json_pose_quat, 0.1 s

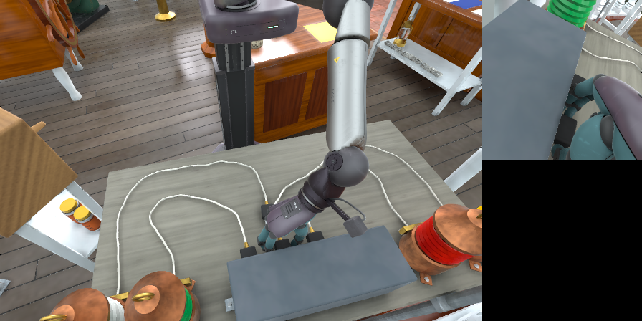R 718 -34 918, 24 1 -97, -3 -100 -1, 39, tips 6 22 123, 22 76 126, 4 78 127, -10 43 57, -22 41 51. Base. Camera 882 -149 1477, -61 10 -78, 21 98 -4
{"arm": {"position": [0.718, -0.034, 0.918], "rotation": [0.005, -0.993, 0.017, -0.119], "gripper": 0.039, "thumb": [0.006, 0.022, 0.123], "index": [0.022, 0.076, 0.126], "middle": [0.004, 0.078, 0.127], "ring": [-0.010, 0.043, 0.057], "little": [-0.022, 0.041, 0.051]}, "base": [0.000, 0.000, 0.000]}

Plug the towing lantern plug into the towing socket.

{"arm": {"position": [0.706, -0.038, 0.933], "rotation": [0.005, -0.993, 0.017, -0.118], "gripper": 0.059, "thumb": [0.013, 0.011, 0.124], "index": [0.024, 0.083, 0.125], "middle": [0.005, 0.084, 0.126], "ring": [-0.010, 0.041, 0.060], "little": [-0.021, 0.039, 0.056]}, "base": [0.000, 0.000, -0.001]}
